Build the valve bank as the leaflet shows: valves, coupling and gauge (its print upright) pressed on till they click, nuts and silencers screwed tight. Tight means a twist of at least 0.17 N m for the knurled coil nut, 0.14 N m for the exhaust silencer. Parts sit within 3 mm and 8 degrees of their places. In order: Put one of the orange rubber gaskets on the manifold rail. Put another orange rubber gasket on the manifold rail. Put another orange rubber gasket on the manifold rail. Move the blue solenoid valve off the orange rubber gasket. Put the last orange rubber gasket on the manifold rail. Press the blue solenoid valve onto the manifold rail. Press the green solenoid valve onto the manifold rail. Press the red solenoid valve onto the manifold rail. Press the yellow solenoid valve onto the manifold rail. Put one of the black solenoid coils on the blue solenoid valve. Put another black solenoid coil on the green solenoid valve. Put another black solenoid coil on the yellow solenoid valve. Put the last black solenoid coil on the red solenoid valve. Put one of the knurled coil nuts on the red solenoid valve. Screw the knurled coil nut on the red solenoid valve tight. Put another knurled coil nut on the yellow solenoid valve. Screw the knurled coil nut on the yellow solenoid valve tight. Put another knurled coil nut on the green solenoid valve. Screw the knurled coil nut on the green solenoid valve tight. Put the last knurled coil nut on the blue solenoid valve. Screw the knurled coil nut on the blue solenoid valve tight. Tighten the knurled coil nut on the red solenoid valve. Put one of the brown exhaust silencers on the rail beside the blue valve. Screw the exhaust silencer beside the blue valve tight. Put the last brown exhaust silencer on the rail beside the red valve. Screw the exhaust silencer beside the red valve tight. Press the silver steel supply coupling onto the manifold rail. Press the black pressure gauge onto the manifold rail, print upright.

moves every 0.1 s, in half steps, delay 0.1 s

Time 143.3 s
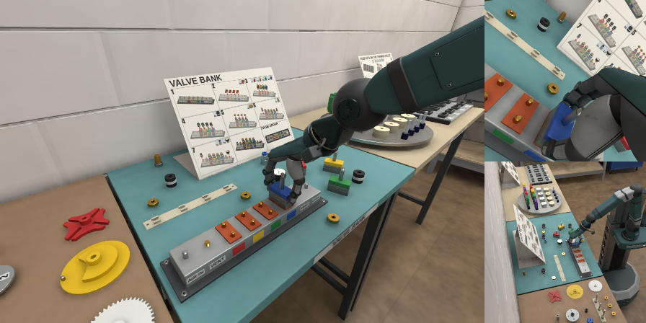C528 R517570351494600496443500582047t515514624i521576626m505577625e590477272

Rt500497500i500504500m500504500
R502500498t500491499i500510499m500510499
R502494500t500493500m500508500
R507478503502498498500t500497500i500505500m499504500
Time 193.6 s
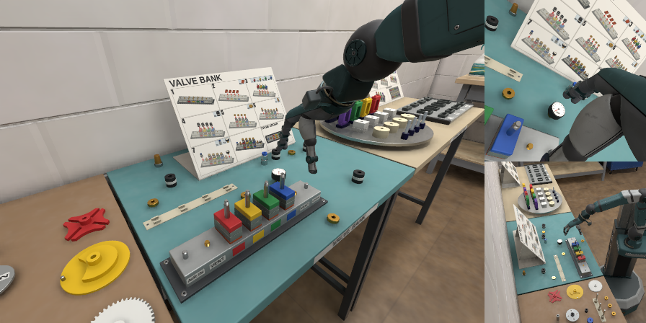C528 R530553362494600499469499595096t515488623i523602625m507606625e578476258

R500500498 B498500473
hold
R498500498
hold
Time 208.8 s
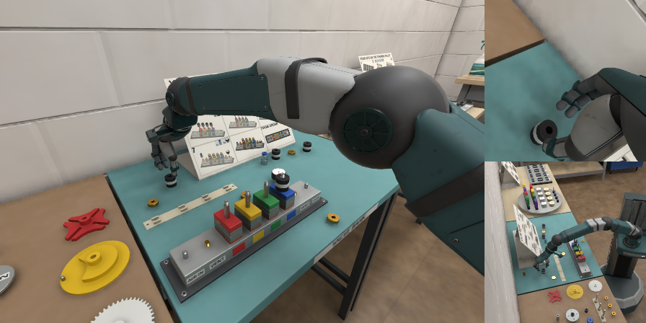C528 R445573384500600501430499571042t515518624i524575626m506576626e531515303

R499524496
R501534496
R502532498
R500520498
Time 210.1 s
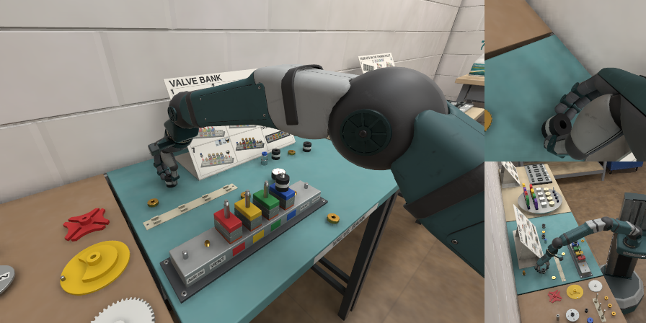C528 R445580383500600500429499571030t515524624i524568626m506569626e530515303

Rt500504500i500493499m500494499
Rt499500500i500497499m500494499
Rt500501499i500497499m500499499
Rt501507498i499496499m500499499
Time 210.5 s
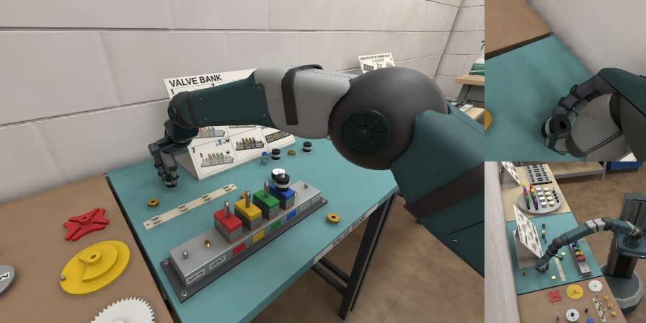C528 R445580383500600500429499571024t515524625i524562626m506563625e530515303

Rt501513498i499494499m500498499
Rt501515497i499493498m500495498
Rt501513497
Ri498492497m500494498
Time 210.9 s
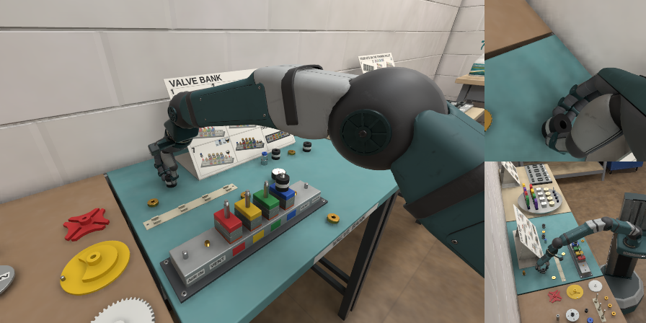C528 R445580383500600500429499571021t515527624i524562626m506563625e530515303

hold
hold
hold
R500496500
R500492500
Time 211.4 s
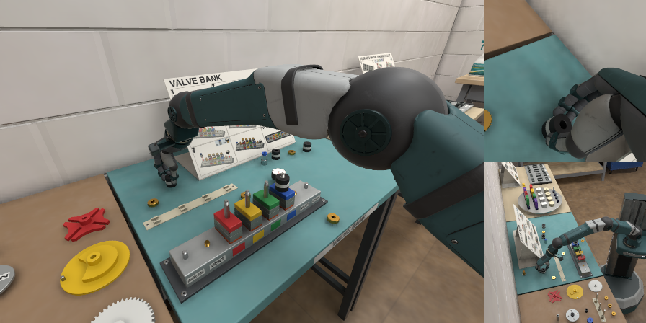C528 R445580383500600500429499571021t515526624i524562626m506563625e530515303

R502478500
R507458496
R524442487
R546434474500502500500
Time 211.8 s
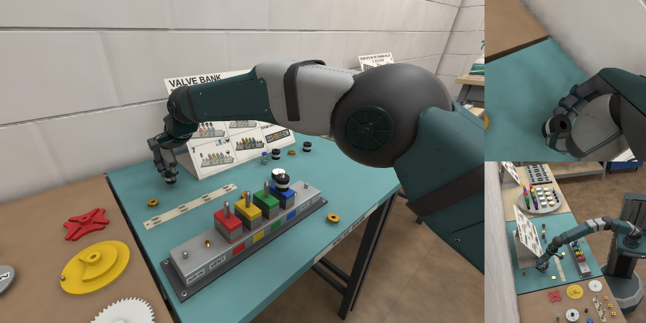C528 R446576383500600501429499571021t515526624i524562626m506563625e531514303

R566436464
R577446457500504500500
R584456454500504498500
R588462453498506498500
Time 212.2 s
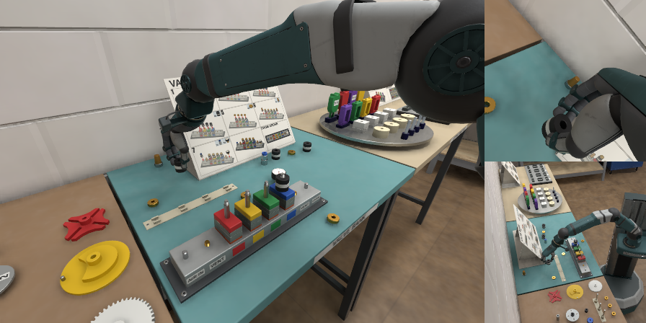C528 R457564377499600501431498572021t515526624i524562626m506563625e541498294

R588466451498506498500
R587468449498506498500
R587468445500504498500
R586468443500504498500
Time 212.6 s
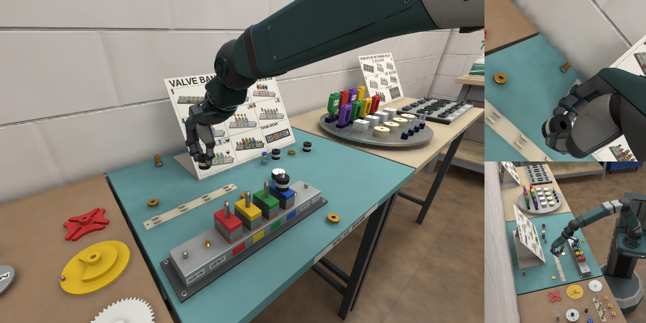C528 R477556365499600501434499575021t515526624i524562625m506563625e558483279

R584470444500506498500
R582470442498506498500
R580472441498506498500
R578472441
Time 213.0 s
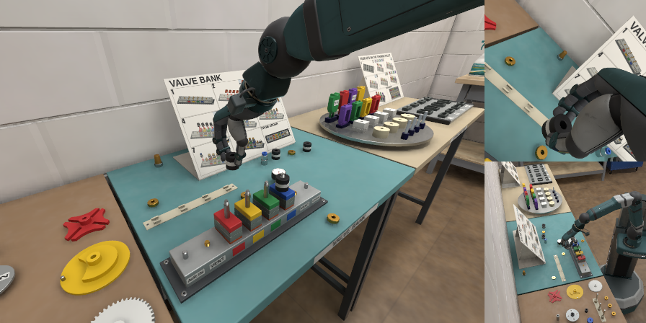C528 R492550355499600501436498577021t515526624i524562625m506563625e568478268

R567478451500504498500
R550486467
R529496482498502498500
R514502491498502498500t502513497i499492498m500495499
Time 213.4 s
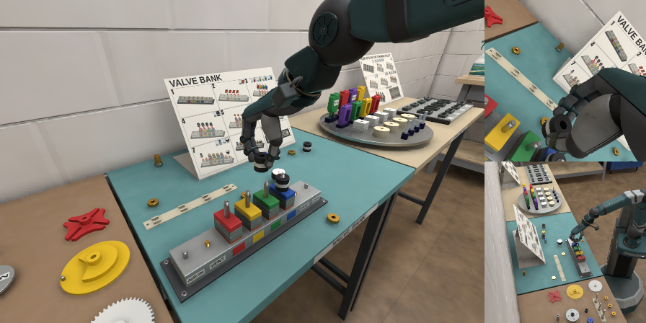C528 R505546344499600502438498579021t515526624i524562625m506563625e579475255

R507504496
hold
hold
hold
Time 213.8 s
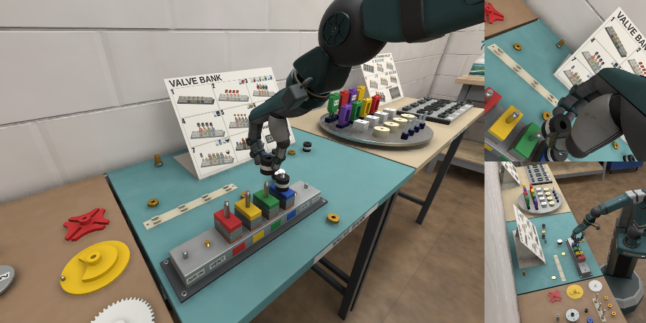C528 R507547343500600501439500579021t515526624i524562626m506563626e580475253

hold
R498514500
R498528500
R498530500
R498524500
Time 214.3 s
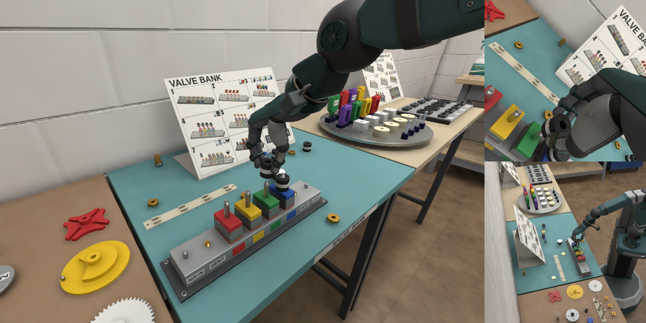C528 R507550343500600500439500579021t515526624i524562626m506563626e580475254

R500522500
R500524500
R500526500
R500528500
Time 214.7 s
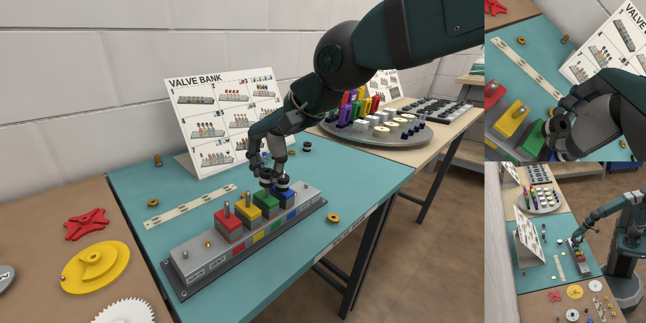C528 R507555343500600500439500579021t515526624i524562626m506563626e579475256

R500526500
R500524500
R500518500
R500512500
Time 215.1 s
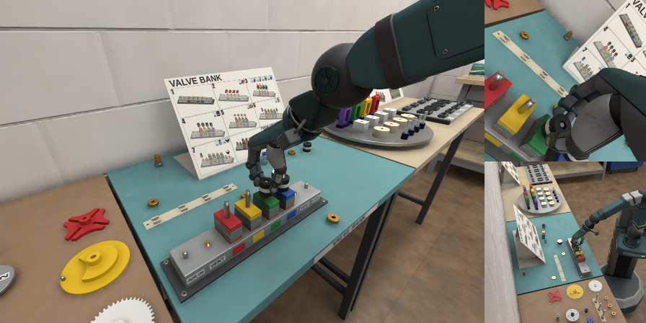C528 R507560343500600500439500579021t515526624i524562626m506563626e577476257

R500506500
hold
hold
Rt502510498i499494498m500496498
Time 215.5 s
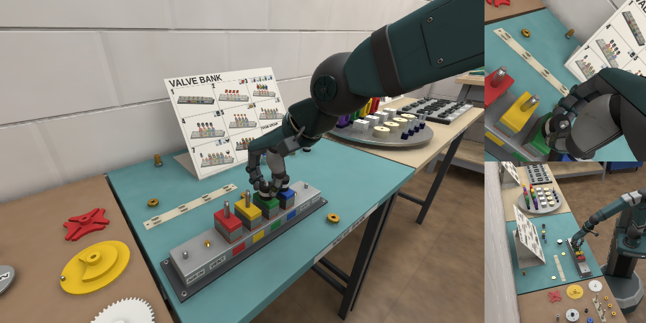C528 R507562343500600500439500579021t515526624i524562626m506563626e577476257

Rt501503499i500498499m500499499
Rt500499500i500501500m500501500
Rt499497500i500503500m500503500
Rt500495500i500505500m500505500
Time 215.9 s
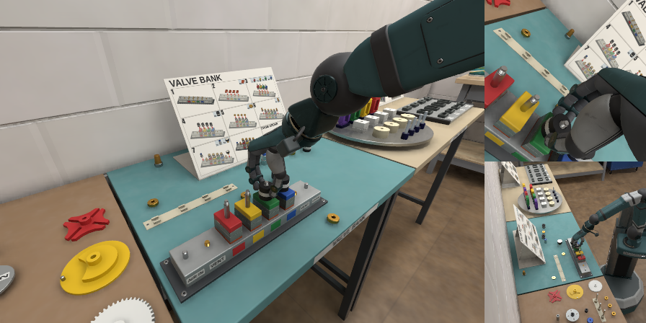C528 R507562343500600500439500579023t516525624i525563626m506563625e577476257

Rt500490500i500514500m500514500
Rt500494500i499511500m500510500
Rt500498500
Ri500501500
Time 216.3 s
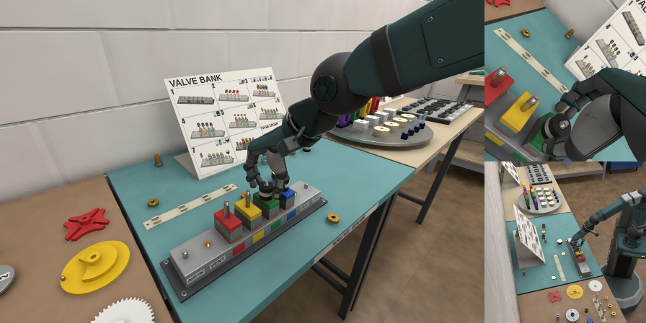C528 R507562343500600500439500579044t515517625i524576626m506575625e577476257

hold
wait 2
R500496500
R499478506
R500458518500502500500
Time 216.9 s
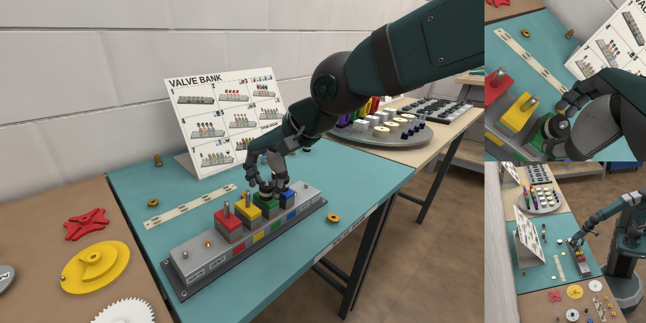C528 R507560344500600501439500579043t516518625i524576626m506576625e577476257

R502452549500508500500
R502460579500512500500
R501474602500514500500
R504486607500514500500
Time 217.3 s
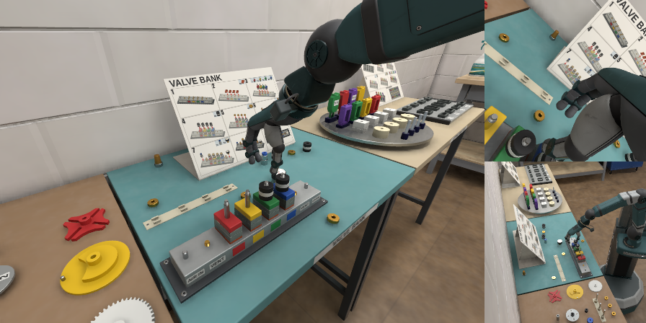C528 R507552358500600500445500583043t516518625i524576626m506576625e573477264

R509494611502514500500
R513498612502512500500
R519500610502514500500
R527500609502514500500
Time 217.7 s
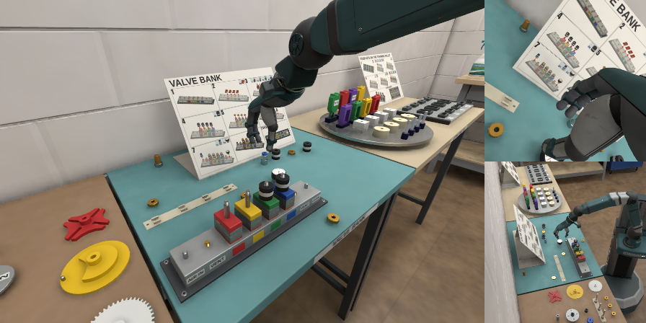C528 R509551380500600500453500588043t516518625i524576626m506576625e567481279

R533500608502514500500
R537502607502514502500
R540508604502514502500
R544516601502512500500
